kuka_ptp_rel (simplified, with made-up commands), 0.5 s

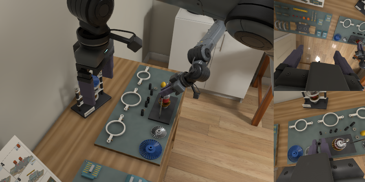R joints 51 37 -88 115 -39 -74 127, 458 -96 222, 67 0 -74, 0 -100 -1, 15. L joints 143 30 -145 75 -84 47 115, 541 374 625, 0 0 -100, 0 -100 0, 94. Torso joints 775. Base. Camera 311 790 1042, 22 -70 -68, -95 -33 3

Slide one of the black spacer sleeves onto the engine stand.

R: PTP_REL {A1 1.23, A2 -0.30, A3 -2.46, A4 -0.81, A5 2.19, A6 0.40, A7 -0.29}
R: GRIP(0.4)
